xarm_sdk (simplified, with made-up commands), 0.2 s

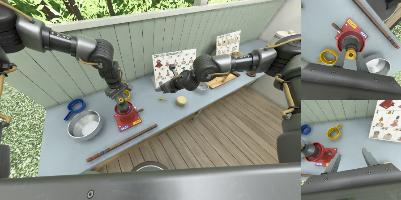R 573 -92 1010, 56 44 -71, 62 -79 0, 66. L 503 154 984, 0 0 -100, -79 62 0, 31. Base. Camera 126 -4 1448, 62 -3 -78, -5 -100 0
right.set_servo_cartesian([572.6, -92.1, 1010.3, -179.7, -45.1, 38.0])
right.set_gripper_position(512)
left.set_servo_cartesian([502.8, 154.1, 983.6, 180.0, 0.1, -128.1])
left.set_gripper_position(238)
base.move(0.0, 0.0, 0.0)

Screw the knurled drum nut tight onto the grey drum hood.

right.set_servo_cartesian([572.6, -91.8, 1009.9, -179.7, -45.1, 38.0])
left.set_servo_cartesian([503.0, 154.0, 983.5, 180.0, 0.1, -154.1])
left.set_gripper_position(8)
